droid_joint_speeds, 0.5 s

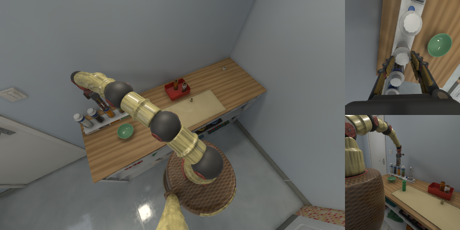R joints -27 62 11 41 0 65 -79, 764 378 224, -1 0 -100, -96 -28 1, 52. Torso joints 402. Base. Camera 39 166 1054, 41 -23 -88, -48 -88 1

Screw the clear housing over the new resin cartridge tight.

[-0.01, -0.01, 0.01, 0.01, -0.02, -0.02, -2.07, 0.61, 0.000, 0.000, 0.000, 0.000]
